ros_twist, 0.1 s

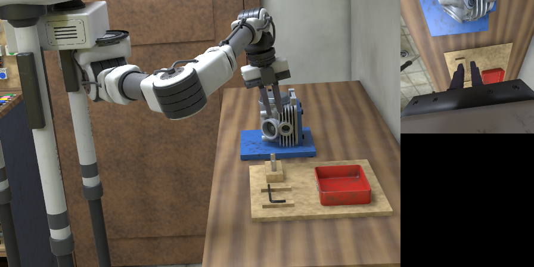R 645 30 159, 17 -1 -99, 97 15 17, 16. Base. Camera 628 -1573 657, -10 94 -32, 99 8 -8

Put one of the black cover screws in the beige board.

twist: {linear: {x: 0.039, y: 0.225, z: 0.061}, angular: {x: 0.02, y: 0.29, z: 0.11}}
gripper: {position: 0.016}
cmd_vel: {linear: {x: 0.000, y: 0.000}, angular: {z: 0.00}}
